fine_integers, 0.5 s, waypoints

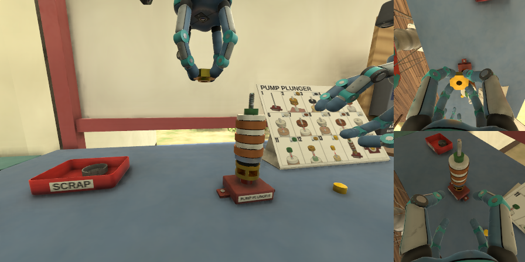R 403 -178 161, 28 70 -65, 50 -69 -53, 69, tips 0 -43 123, 41 0 124, 0 40 124, -39 0 123. L 398 36 235, 0 1 -100, 55 83 1, 27, tips 0 18 122, 18 0 122, 0 -23 122, -23 0 122. Base. Head 8 10. Camera 170 13 179, 98 14 -17, 14 -99 0
40305,-17842,16056,-23055,-4999,-6024,6919,0,-4276,12337,4078,0,12360,0,3983,12351,-3857,0,12343,39820,3623,23515,9020,30077,183,2703,0,1753,12189,1790,0,12203,0,-2290,12223,-2250,0,12248,0,0,0,1401,1673

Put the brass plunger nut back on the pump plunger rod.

39698,-19424,16203,-23056,-5044,-5969,3972,0,-2812,12145,1977,0,11963,0,1935,11951,-1915,0,11943,44079,-4122,23384,791,31344,168,1205,0,-52,11185,-910,250,10404,200,709,10426,750,250,10349,-4,-2,1,1399,1673
